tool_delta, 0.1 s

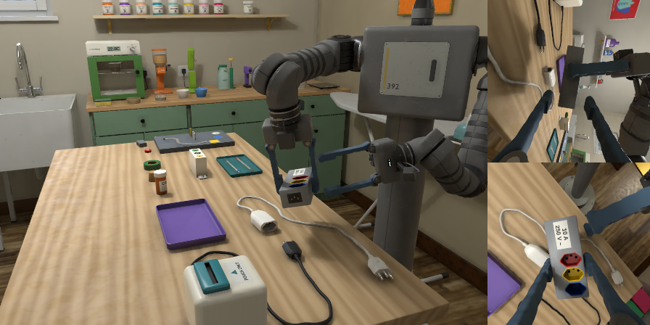R 117 344 821, 20 97 15, 96 -16 -24, 61. L 195 339 873, -97 23 -4, -23 -97 11, 68. Camera 465, 0 33 94, 100 1 0

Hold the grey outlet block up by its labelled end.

R500500500500500501490 L500500500500500500500
